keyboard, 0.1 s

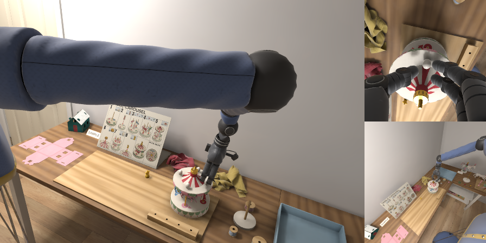R 178 688 862, -16 99 7, -29 2 -96, 24, tips 0 -24 177, 15 22 178, -15 22 178. Base. Camera 1645, 4 45 89, 100 -10 0

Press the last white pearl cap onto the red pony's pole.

> f2 w1 k3 j3
